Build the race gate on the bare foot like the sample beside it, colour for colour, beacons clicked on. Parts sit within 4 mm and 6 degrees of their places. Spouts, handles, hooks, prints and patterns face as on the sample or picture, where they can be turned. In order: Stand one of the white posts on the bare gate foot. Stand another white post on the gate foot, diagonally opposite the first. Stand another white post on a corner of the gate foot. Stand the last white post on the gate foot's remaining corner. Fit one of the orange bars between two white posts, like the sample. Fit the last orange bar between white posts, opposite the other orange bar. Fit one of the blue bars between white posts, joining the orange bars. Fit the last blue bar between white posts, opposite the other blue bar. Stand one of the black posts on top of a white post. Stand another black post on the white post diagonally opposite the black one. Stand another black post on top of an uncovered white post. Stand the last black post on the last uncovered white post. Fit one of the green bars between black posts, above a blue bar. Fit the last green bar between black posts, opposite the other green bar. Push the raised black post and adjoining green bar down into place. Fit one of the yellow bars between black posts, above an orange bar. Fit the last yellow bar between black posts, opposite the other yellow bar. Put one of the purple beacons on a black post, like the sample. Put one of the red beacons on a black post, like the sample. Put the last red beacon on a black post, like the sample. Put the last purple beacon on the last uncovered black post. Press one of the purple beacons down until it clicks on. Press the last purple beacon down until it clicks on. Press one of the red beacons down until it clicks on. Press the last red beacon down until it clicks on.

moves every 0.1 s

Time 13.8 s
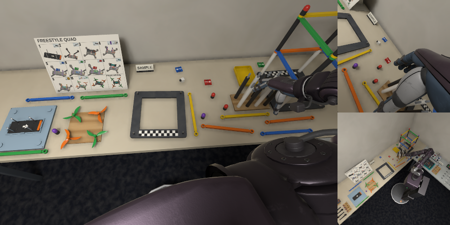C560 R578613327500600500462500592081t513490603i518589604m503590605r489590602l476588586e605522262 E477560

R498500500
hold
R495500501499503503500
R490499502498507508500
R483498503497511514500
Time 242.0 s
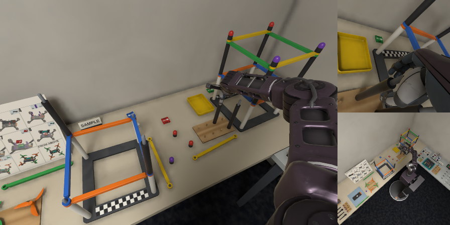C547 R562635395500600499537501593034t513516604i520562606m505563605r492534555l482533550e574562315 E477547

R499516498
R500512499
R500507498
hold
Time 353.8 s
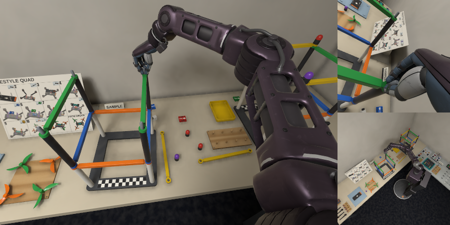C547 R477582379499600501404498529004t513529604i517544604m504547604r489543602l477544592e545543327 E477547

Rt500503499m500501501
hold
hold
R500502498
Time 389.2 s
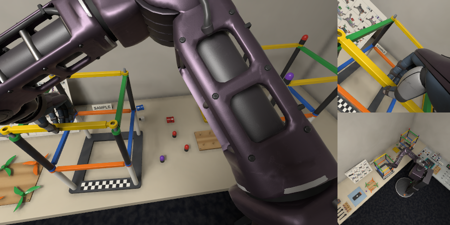C547 R431577313497600500481500598009t513527605i518549606m503548605r489546603l478546591e500511307 E477547

R499505499
R499505499e498507504
R500505499e499508505
R500505499
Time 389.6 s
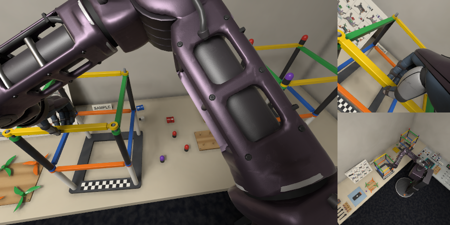C547 R431579313497600500481500598009t513527605i518549606m503548605r489546603l478546591e499513309 E477547

R500505499
R500506499e499507504
R500506499e499508504
R500505499e499507503
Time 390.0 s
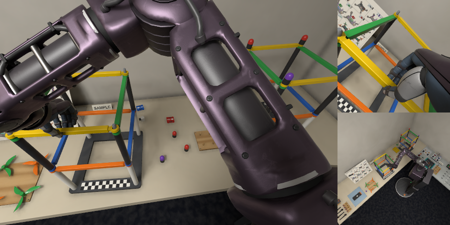C547 R431581314497600500481500598009t513527605i518549606m503548605r489546603l478546591e499516310 E477547

R500504499
hold
hold
R500500499t498510497i500496499r501497499
R500499499t499504499i500499500m500499500r500499500
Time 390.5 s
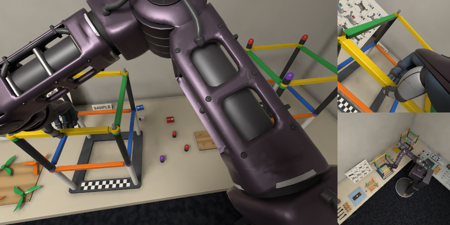C547 R431582314497600500481500598010t513527605i518549606m503548605r489546602l478546591e499516310 E477547

R500498499t500499500i500501500m500501500r500501500l500501500
Rt500497500i500503500m500503500r500503500l500503500
R499498499t500495500i500505500m500506500r500505500l500506500
R499497499t500487499i500515499m500515500r500518499l499516501
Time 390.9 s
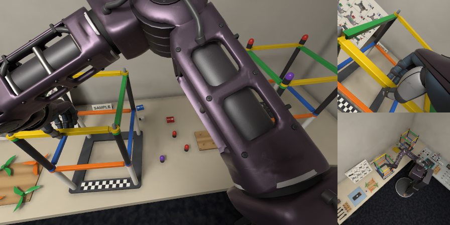C547 R431581314497600500481500598015t513524605i518552606m503551605r489549603l478548591e499516310 E477547

R500491499t500490499i500512499m500513499r500516499l499515501e501490495
R500486499t500494499i500508499m500509499r500511499l500512501e502487494
R500488498t500499500m500503500l500506500
R500496498
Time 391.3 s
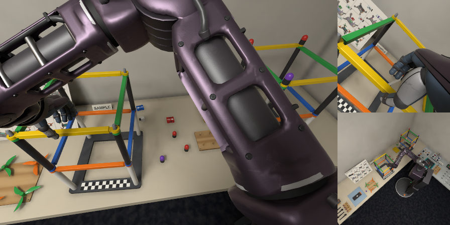C547 R431578313497600500481500598036t513515604i518564605m503564605r489564602l477564592e499513309 E477547

R500506499
R500513500
R500512500
hold
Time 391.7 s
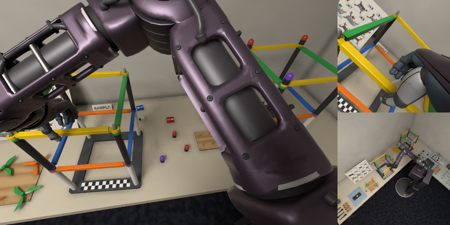C547 R431581314497600500481500598036t513515604i518564605m503564605r489564602l477565592e499515309 E477547

hold
R500499498
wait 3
Rt500498500i500504501m500501500r500499500
Rt500490501i501512502m501508501r501490496l501495500
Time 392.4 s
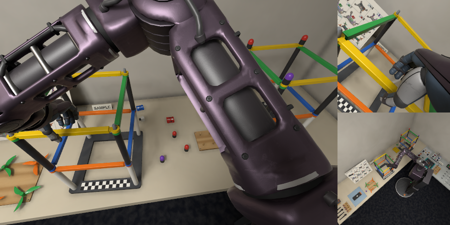C547 R431581314497600500481500598037t513515604i518564605m503564605r489564602l477565592e499515309 E477547

Rt500481501i501519501m501517501r502473480l503479493
Rt500478499i502519499m502522500r502471463l506467475
Rt500483498i501514497m502519499r502482463l504473461
Rr502494475l502488469
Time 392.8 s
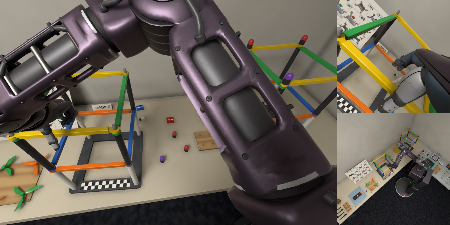C547 R431581314497600500481500598081t513492604i520586605m505587606r492533564l482531562e499515309 E477547

Rr500500490l500499482
Rr500500495l501500495
R500498499t500509501i500496500m500494499r500501496l501501496
R504490501t500517501i500489500m500488500l500501498e505489495
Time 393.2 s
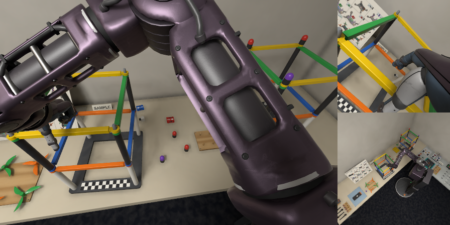C547 R432581314497600500481500598079t513494604i519584606m506587605r492534556l482532551e499515309 E477547

R511481504m500488500e513477491
R525476511t500512500m500487500e527466489
R538476518500499500500t500512500i501493499m500488500e539463490
R548481523500498499500t500508500i500489500m500488500e549472497
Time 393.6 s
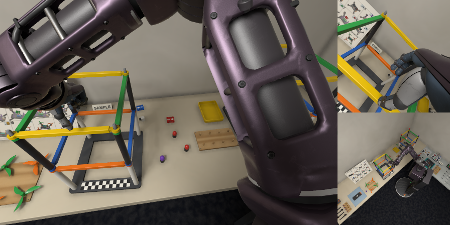C547 R443572319497600500480499598048t513511604i520573605m506571605r492534555l482533550e508503306 E477547

R553487524500498499500i500499500m499500500e555486505
R554497524500496499500t500508499i500498500m500499499r500500499l500500499e558498511
R553506523500494499500t500499500i500499500m500499500r499500500l501500500e560510516
R551517522500493499500t500504500i500494500m500494500r500500499l500500499
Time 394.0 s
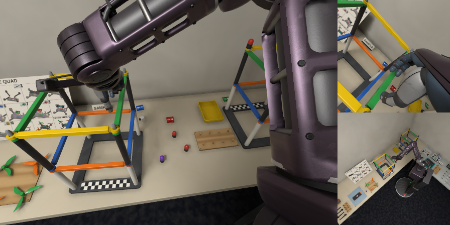C547 R464572328498600500474500597039t513516604i520568605m505568605r492534555l482533550e531501309 E477547

R548527520500493498500t500498501i500496500m500496501r500500501l500500501
R542535518500493498500t500502500i500499500m500499500e546532516
R537541516500494499500t500507499i500497499m500497499r500500499l500500499e541540517
R531546515501496499500t500499500i500498500m500499500r500499500l501500500e536546517
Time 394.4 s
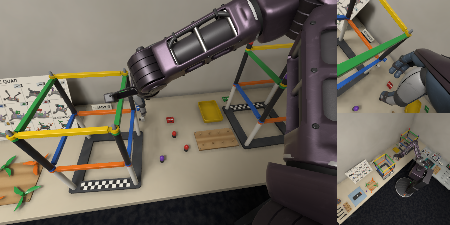C547 R480586336499600499465500594032t513519604i520564605m505564605r492534555l482533550e550513315 E477547

R527551513501497499500e529550515
R519555510r500500501l500500501e520552514
R513557507500499500500t500498500e514554512
R509559504
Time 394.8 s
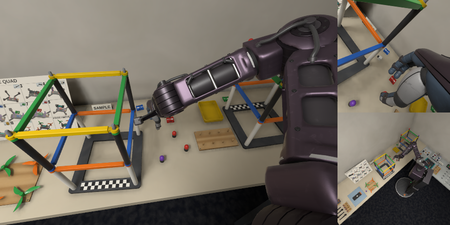C547 R488608340500600500463500593036t513515605i520563605m505564605r492534556l482533550e558534321 E477547

R507559503500499500500e503547507
R505560502e501548505
R503559501e497545502
R503560500e494543501
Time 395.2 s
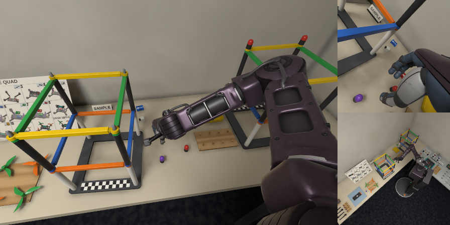C547 R490632341500600500462501593036t513515604i520563605m505564605r492534556l482533551e558552323 E477547

R501560500e491540500
R501557500e488536499
R500555499e487534498
R500544499
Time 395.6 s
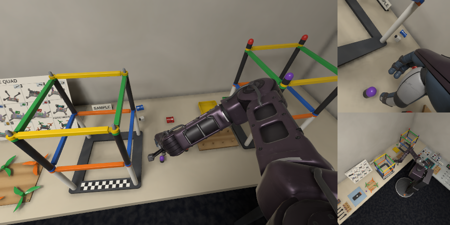C547 R491654341500600499462501593036t513515604i520563605m505564605r492534556l482533551e554567323 E477547

R500532499
R500516499
R499506499
R499500499
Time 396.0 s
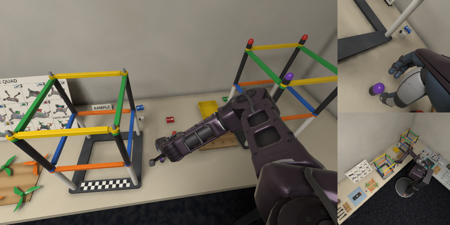C547 R491661341500600500462500593036t513515604i520563605m505564605r492534556l482533551e552573322 E477547

hold
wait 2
R499506500
R499512500501499500500
R499517500
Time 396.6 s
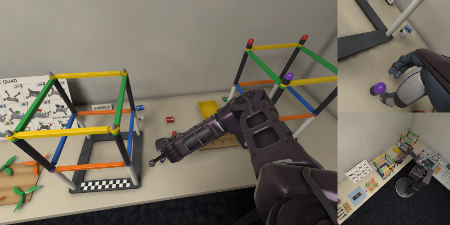C547 R491663341500600500462500593036t513515604i520563605m505564605r492534556l482533551e551575322 E477547

R500517499
R500517499e494510498
R499515499
R499513499
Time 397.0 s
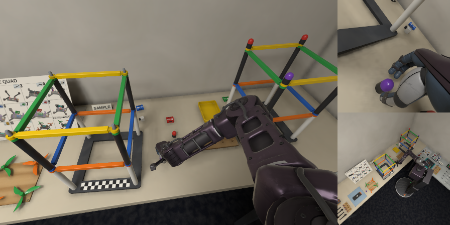C547 R491670341500600501462500592036t513515604i520563605m505564605r492534556l482533551e549579321 E477547

R500511499
R500507499
hold
hold
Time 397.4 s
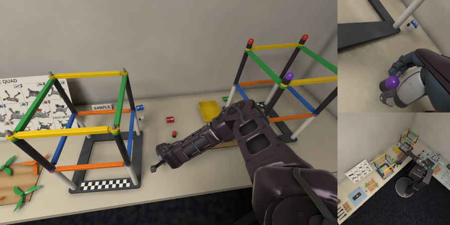C547 R491673341500600501462499592036t513515604i520563605m505564605r492534556l482533551e548581320 E477547

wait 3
R499499499
hold
hold
R499500499t500505500i500495500m500495500
R499500498
Ri500495500m500495500
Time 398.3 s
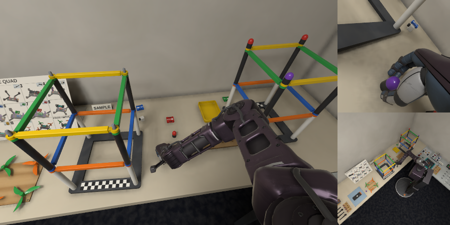C547 R491673341500600501462500592028t513519604i520559605m505560605r492534556l482533551e548581320 E477547

Rt500504500i500494500m500495500
Rt500504500i500495500m500495500
Rt500504500i500494500m500495500
Rt500504500i500494500m500494500
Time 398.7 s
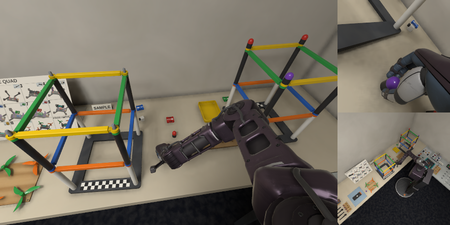C547 R491673341500600501462500592019t513523605i520553606m505555606r492534556l482533551e548581320 E477547

Rt500504500i500494500m500494500
Rt500499500i500494500m500500499
Rt500505499i500498499m500497499
Rt501513496i499496498m500495497r500500498l500500498
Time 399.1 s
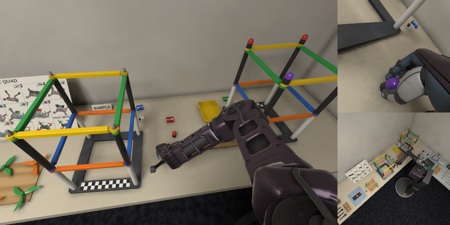C547 R491673341500600501462499592016t513522605i520549606m505553606r492534556l482533551e548581320 E477547

Rt502519494i499495497m500492497l501500498
R499495499t501514496i499495498m500493497r500500497
R499487499m499492497l501501498
R500477500r500500498l501500498
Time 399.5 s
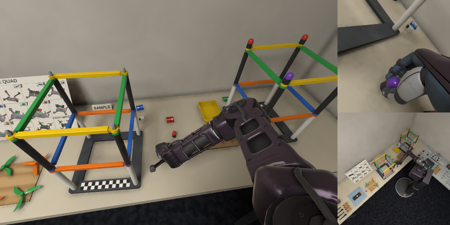C547 R491670341500600501462500592014t513524604i520550605m505553605r492534553l483533548e549580320 E477547

R500469500r500500498e509478506
R499460500r500500498l500500498e510471507
R498451500e513467506
R498445500t501514496i499494498m500492497r500500498l500500498e514463505
